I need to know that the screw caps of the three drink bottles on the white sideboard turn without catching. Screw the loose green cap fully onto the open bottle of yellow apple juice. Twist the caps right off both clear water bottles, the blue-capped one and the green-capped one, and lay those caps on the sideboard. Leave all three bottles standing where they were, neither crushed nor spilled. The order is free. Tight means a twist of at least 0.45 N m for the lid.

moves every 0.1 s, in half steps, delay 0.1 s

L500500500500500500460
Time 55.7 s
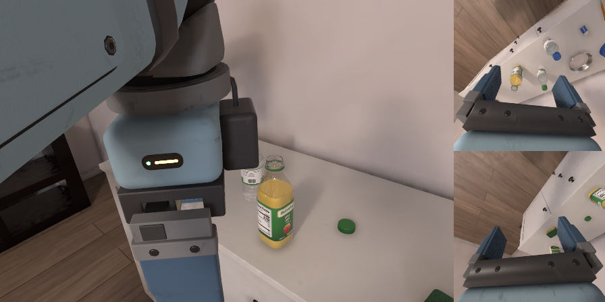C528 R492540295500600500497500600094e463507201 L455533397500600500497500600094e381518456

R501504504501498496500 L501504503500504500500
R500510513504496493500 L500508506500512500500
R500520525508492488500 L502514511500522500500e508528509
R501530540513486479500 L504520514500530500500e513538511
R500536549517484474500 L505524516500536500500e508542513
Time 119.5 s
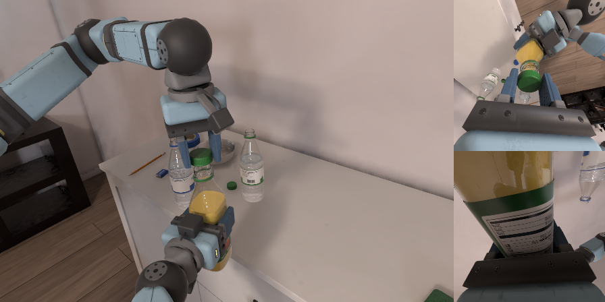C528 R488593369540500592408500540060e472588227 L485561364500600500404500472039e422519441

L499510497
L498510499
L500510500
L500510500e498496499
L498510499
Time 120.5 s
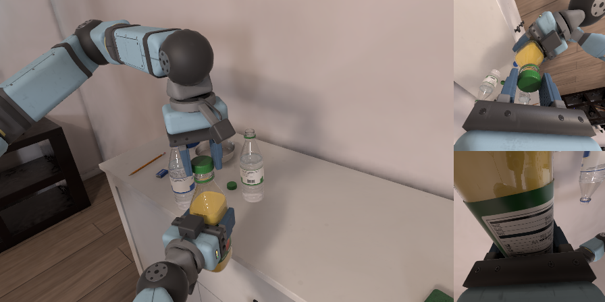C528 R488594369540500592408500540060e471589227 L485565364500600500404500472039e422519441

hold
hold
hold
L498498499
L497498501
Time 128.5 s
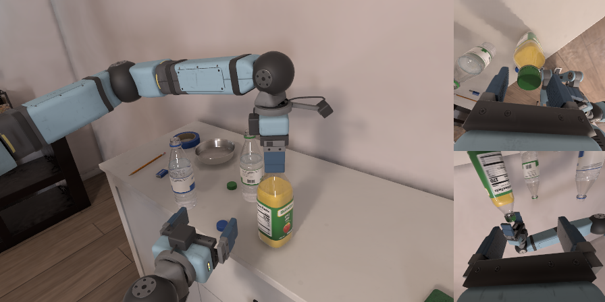C528 R484594361540500592408500540094e472589219 L519578389500600500489500401079e434543440

R481500457e497502459 L485416518
R490500480e498500480 L476416532
Re500500494 L469426542
L473446537
L482464523
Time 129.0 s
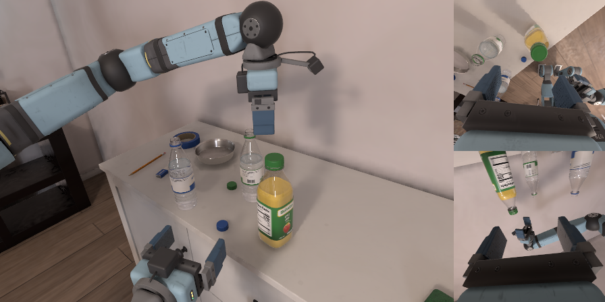C528 R479593351540500592408500540094e471589209 L514558396500600500489500401093e429536442

L492482510
hold
hold
L500500500
hold
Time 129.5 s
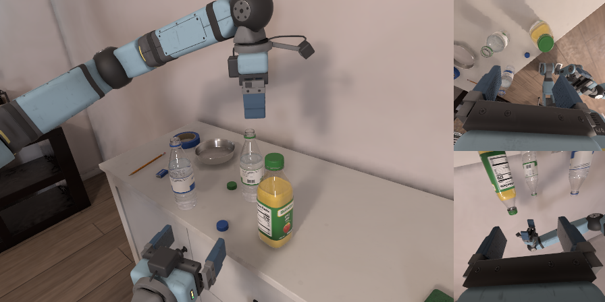C528 R479593351540500592408500540094e472589209 L512553399500600500489500401093e427535444

hold
hold
hold
hold
hold
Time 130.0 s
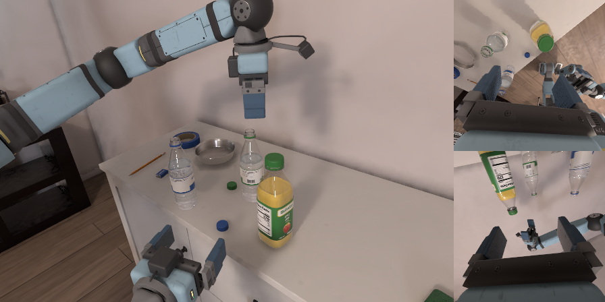C528 R479593351540500592408500540094e472589209 L512553399500600500489500401093e427535444

hold
hold
hold
hold
hold
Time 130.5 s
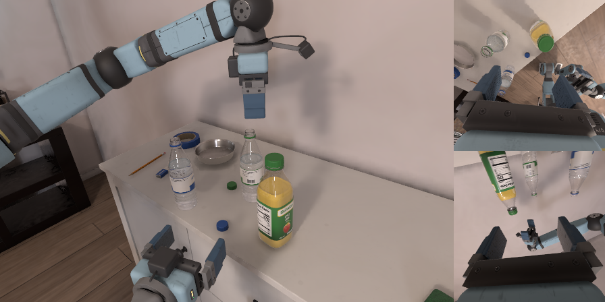C528 R479593351540500592408500540094e472589209 L512553399500600500489500401093e427535444

hold
hold
hold
hold
hold
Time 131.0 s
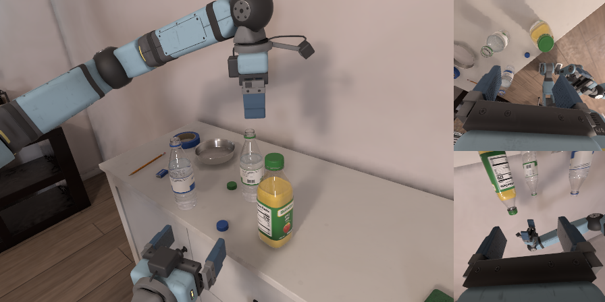C528 R479593351540500592408500540094e472589209 L512553399500600500489500401093e427535444

done
